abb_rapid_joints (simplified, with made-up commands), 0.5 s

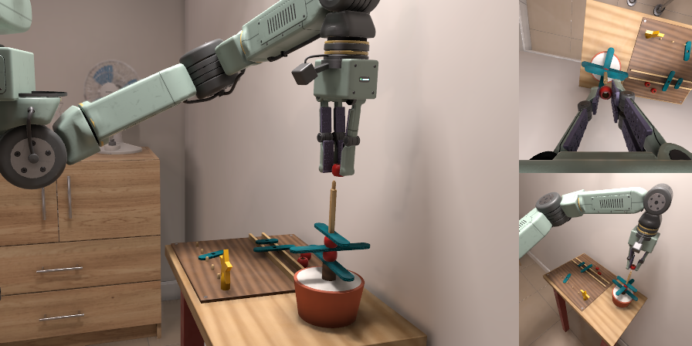R joints -15 114 77 79 68 106 94, 696 -259 235, 0 0 -100, -27 96 0, 20. Torso joints 582. Base. Camera 392 -959 353, 25 95 -18, 97 -25 3
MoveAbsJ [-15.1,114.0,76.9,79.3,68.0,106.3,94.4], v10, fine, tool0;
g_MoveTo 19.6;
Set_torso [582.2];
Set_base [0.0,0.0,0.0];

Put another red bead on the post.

MoveAbsJ [-15.9,112.9,77.1,82.7,68.2,104.8,92.8], v40, fine, tool0;
g_MoveTo 10.2;
